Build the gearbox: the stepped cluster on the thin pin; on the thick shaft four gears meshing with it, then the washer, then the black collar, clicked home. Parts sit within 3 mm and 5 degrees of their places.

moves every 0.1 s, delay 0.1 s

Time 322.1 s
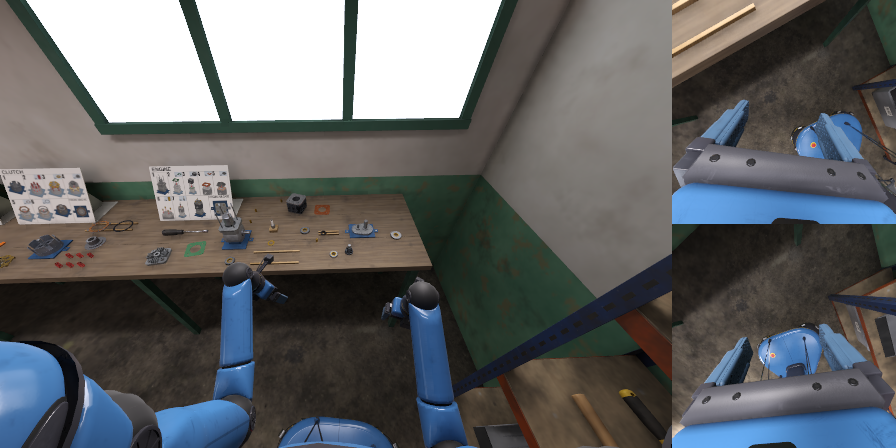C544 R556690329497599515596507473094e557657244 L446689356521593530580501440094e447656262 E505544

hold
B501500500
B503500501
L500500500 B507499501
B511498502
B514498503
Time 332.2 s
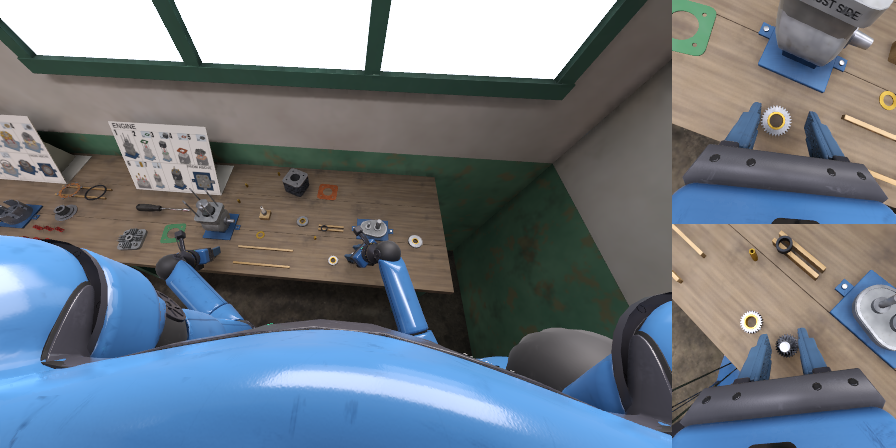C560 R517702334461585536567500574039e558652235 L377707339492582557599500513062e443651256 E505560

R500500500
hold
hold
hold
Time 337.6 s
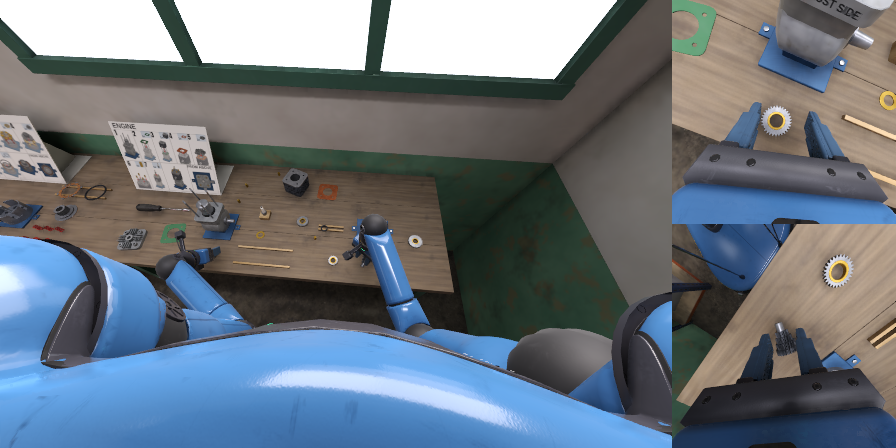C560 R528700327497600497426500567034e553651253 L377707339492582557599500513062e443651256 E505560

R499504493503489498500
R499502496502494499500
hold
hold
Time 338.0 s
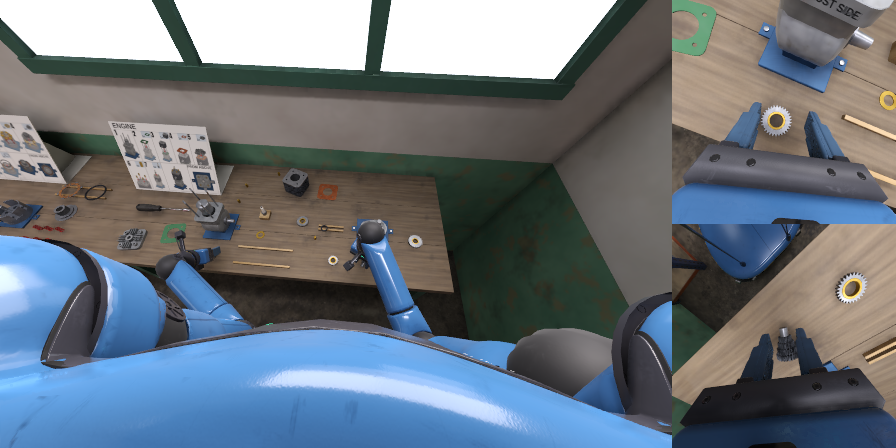C560 R528702324500600500417500556034e554651249 L377707339492582557599500513062e443651256 E505560

hold
hold
R500507498500499500497
R500515496500499500496
R500519497
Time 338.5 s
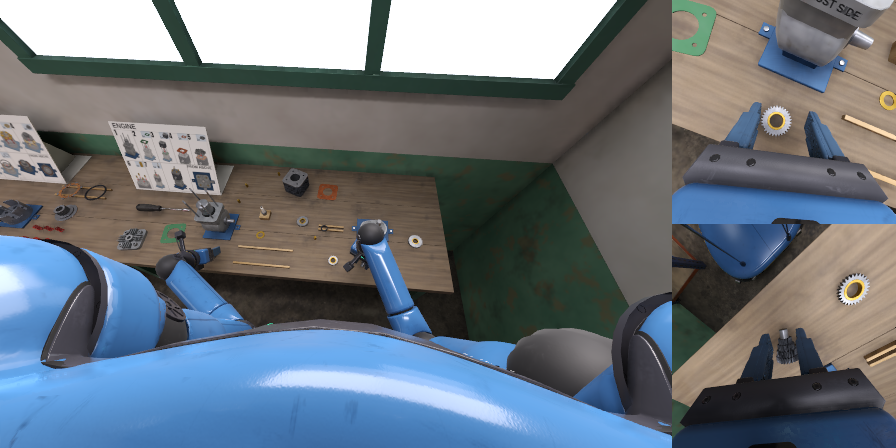C560 R528704324500600500417500556034e554651249 L377707339492582557599500513062e443651256 E505560

R499518499500499500500
R499516499
R500513500500500500497
R500508500
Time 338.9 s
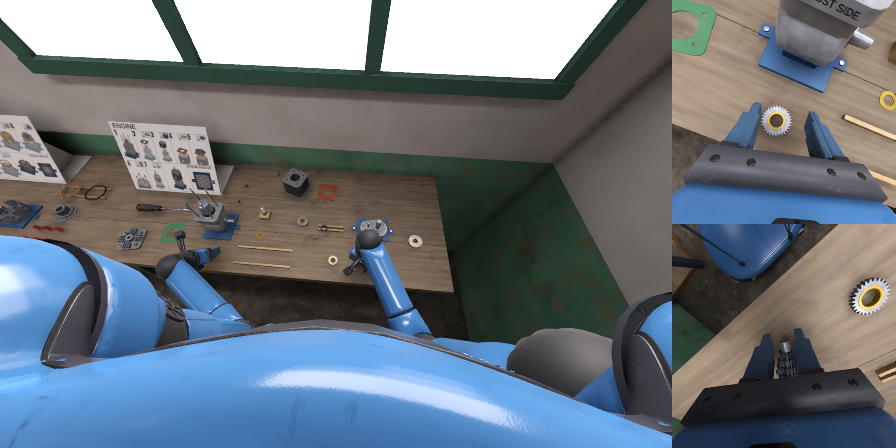C560 R527712323500600500416500555027e554652248 L377707339492582557599500513062e443651256 E505560

R500502500500500500497
hold
R500499500500500500497
hold
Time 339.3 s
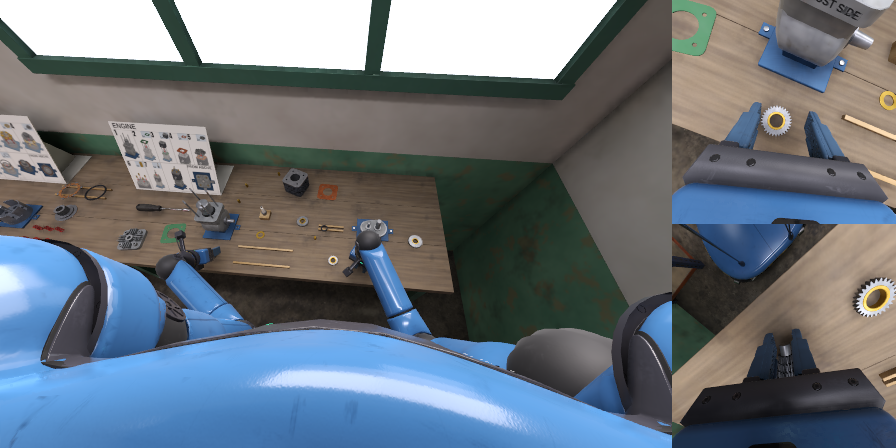C560 R527713323500600500417500555021e554651248 L377707339492582557599500513062e443651256 E505560

R500500500500500500497
hold
R500500500500500500497
hold
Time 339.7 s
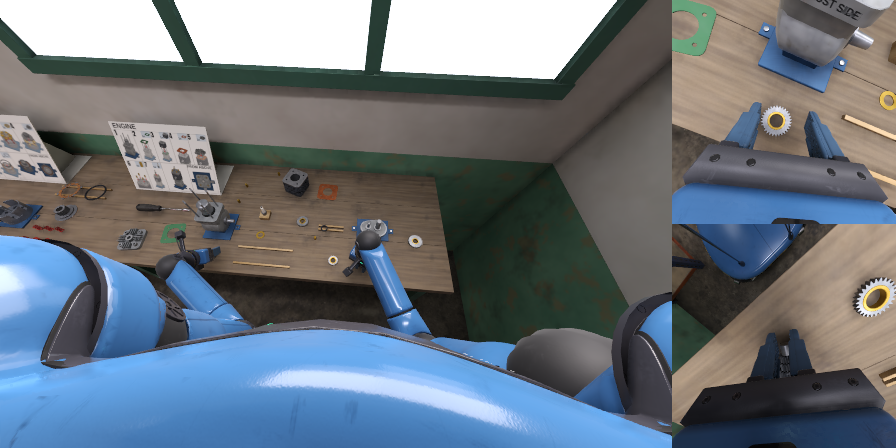C560 R527713323500600500417500555015e554651248 L377707339492582557599500513062e443651256 E505560

R500499500500500500497
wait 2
R500500500500500500496
R500500499500500500509
hold
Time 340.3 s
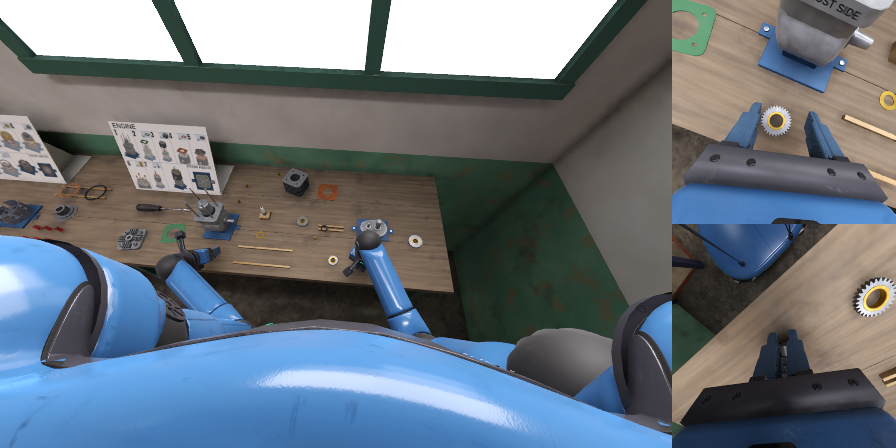C560 R527713323500600499417501555015e554651248 L377707339492582557599500513062e443651256 E505560

hold
hold
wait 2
R501494501499500501500
R502489503
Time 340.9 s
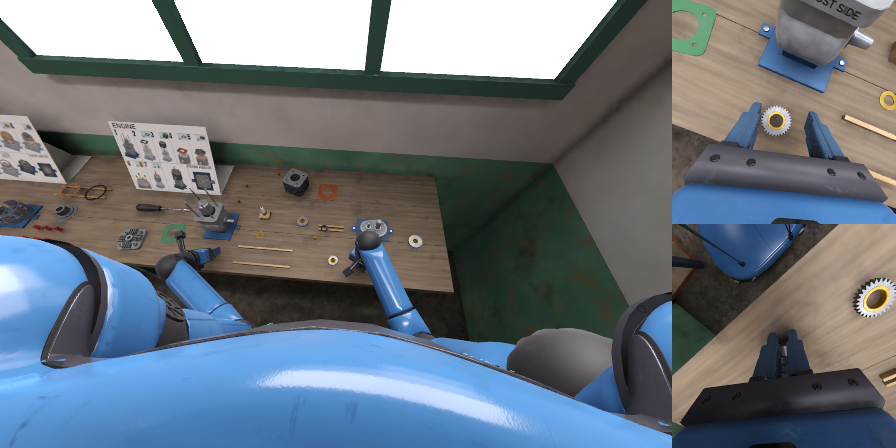C560 R527713323500600499416501555015e554651248 L377707339492582557599500513062e443651256 E505560

R503488504499500502500
R504489504498500502500
R504489505498500501500
R503490506498500501500
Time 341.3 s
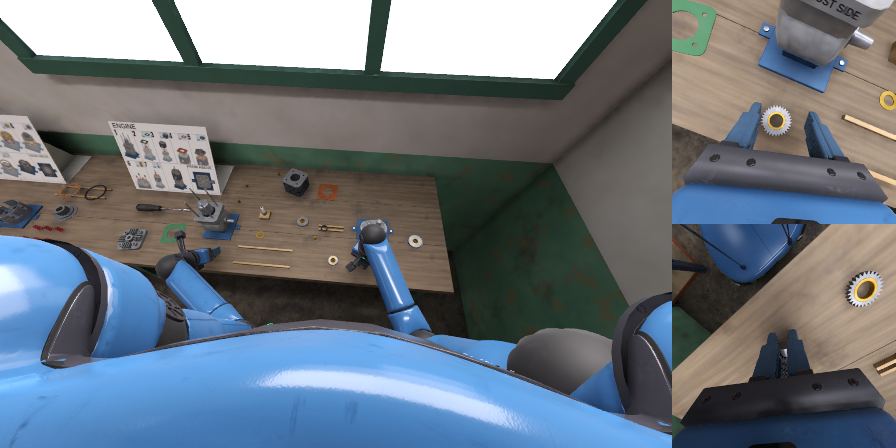C560 R529708325497600497416500555015e554651250 L377707339492582557599500513062e443651256 E505560

R504491507498500501500
R505491507498500501500
R505493507498500501500
R505493509498500501500
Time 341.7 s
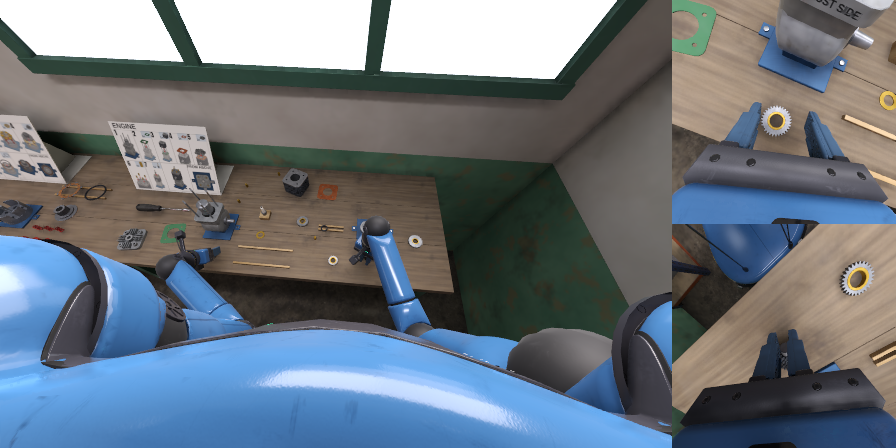C560 R531704328496600494416500555015e554651254 L377707339492582557599500513062e443651256 E505560

R506494509498500501500
R506496509498500501500
R506497509498500502500
R507497509498500502500
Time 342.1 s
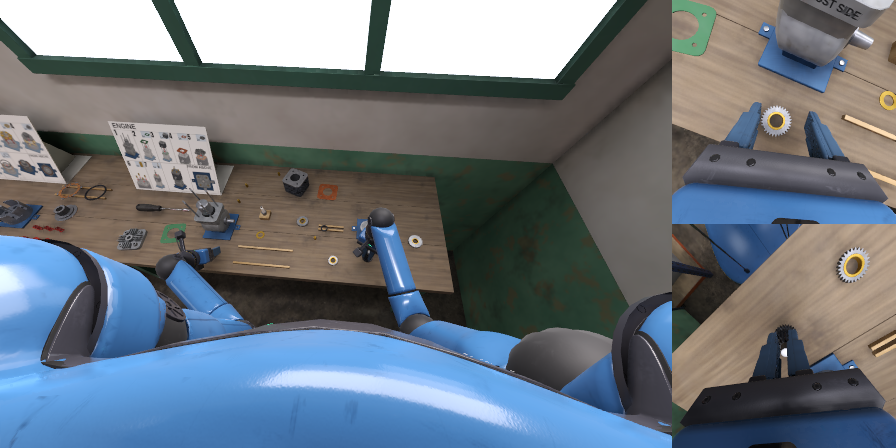C560 R533702332493599490416500555015e553650259 L377707339492582557599500513062e443651256 E505560

R507498510498500501500
R506499510498500501500
R506500510498500501500
R506501508498500501500
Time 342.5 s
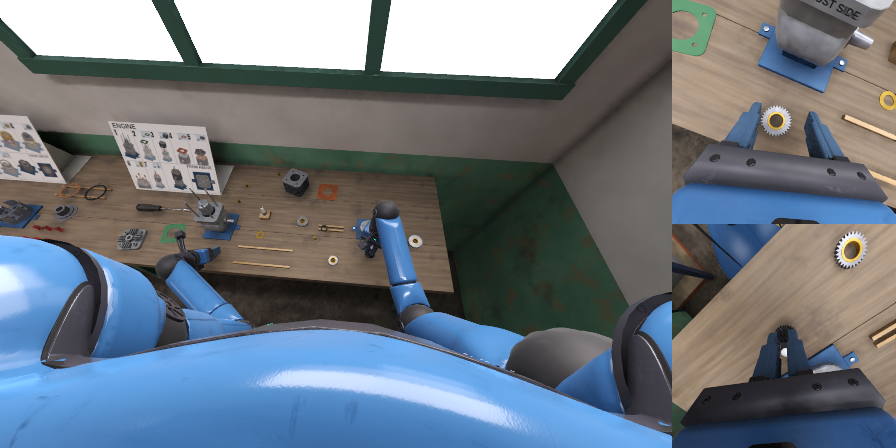C560 R536702336491599487417500555015e553649264 L377707339492582557599500513062e443651256 E505560

R504500505
hold
hold
hold
hold
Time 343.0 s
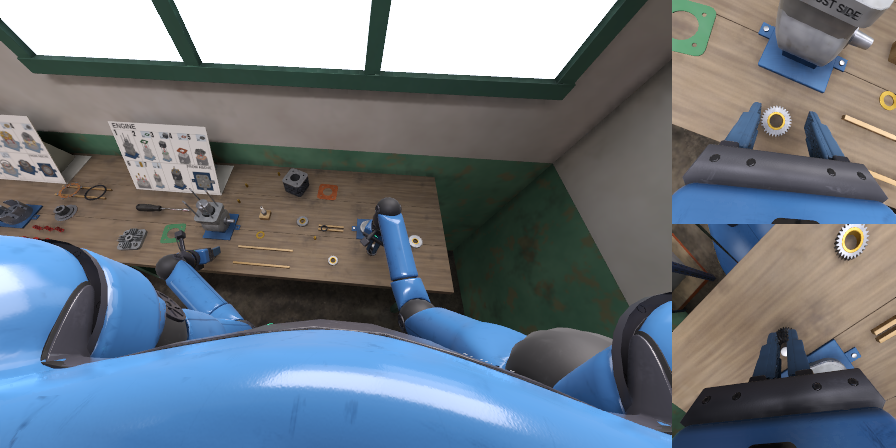C560 R538702338490598485417500555015e554648267 L377707339492582557599500513062e443651256 E505560

R499500500500500500524
hold
hold
hold
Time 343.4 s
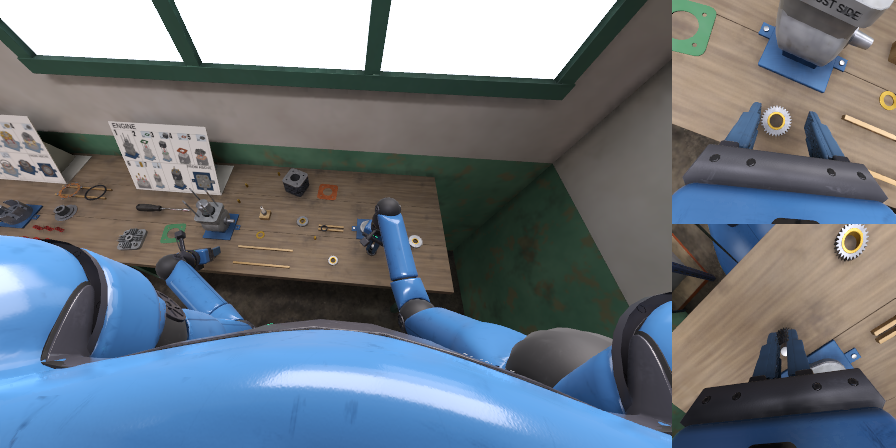C560 R537703338490598485417500555019e553648267 L377707339492582557599500513062e443651256 E505560

hold
hold
R501499500
R501494500
R500490500
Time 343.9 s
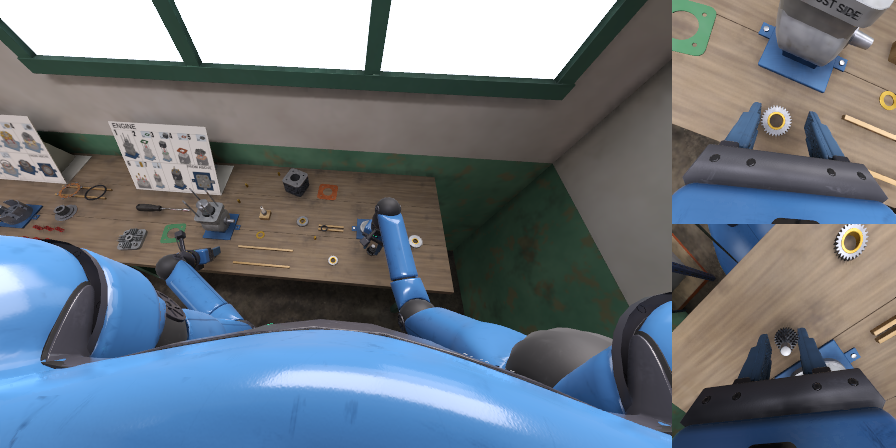C560 R537702338490598485417500555039e554648267 L377707339492582557599500513062e443651256 E505560

R499489499
R500490500
R500494500
hold
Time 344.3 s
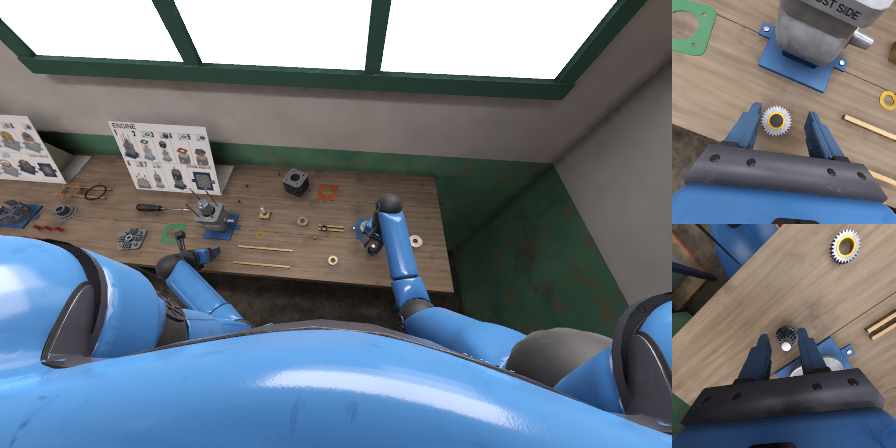C560 R537698338490598485417500555039e554648268 L377707339492582557599500513062e443651256 E505560

hold
hold
R500499500499506501525
R500499499497512502500
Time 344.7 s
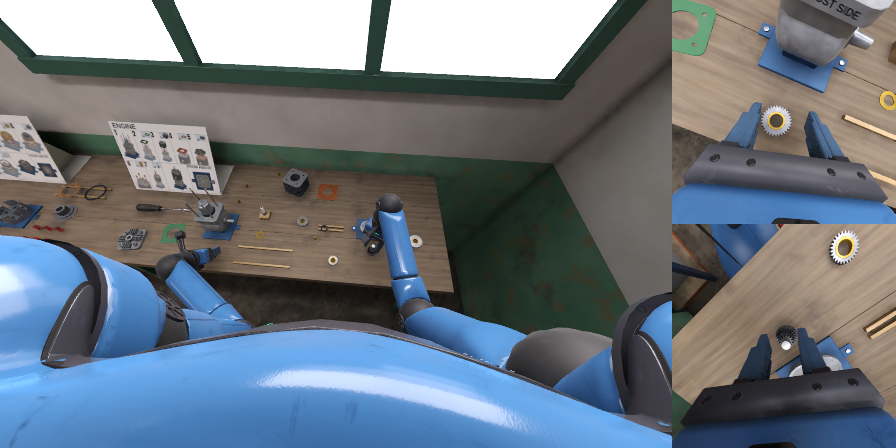C560 R537697338490598485417500556039e553648268 L377707339492582557599500513062e443651256 E505560

R500499499497515503500
R500498500497516503500
R500498500496517503500
R499498500496518504500
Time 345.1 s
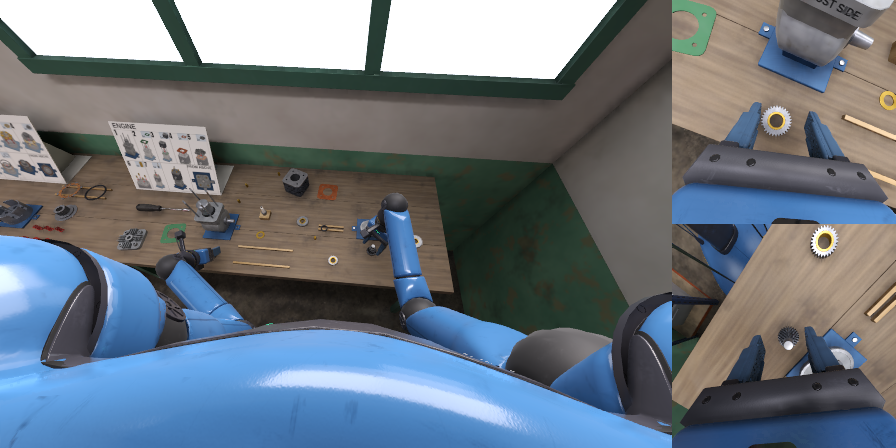C560 R537697338482597484433500574063e554648268 L377707339492582557599500513062e443651256 E505560

R499498500497518504500
R499498500498517504500
R499498501498517505500
R499498501498517505500
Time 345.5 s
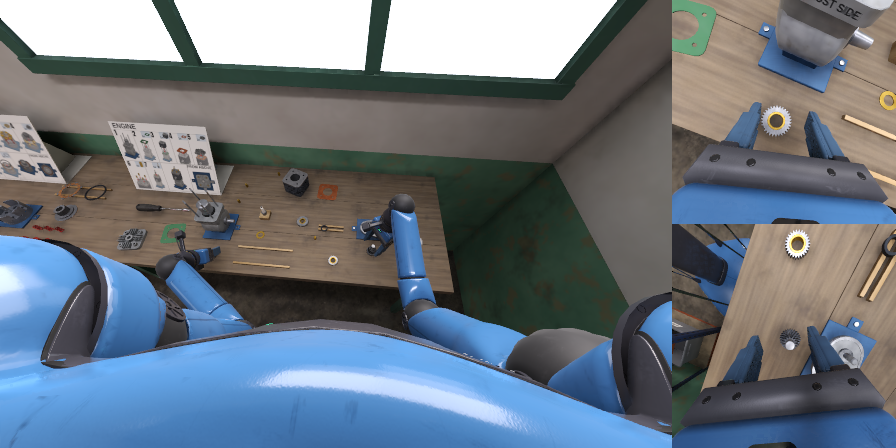C560 R537696338471595486455500590064e556648267 L377707339492582557599500513062e443651256 E505560

R499498500498517505500
R500498501499518505500
R499498502499518505500
R499499501499517505500
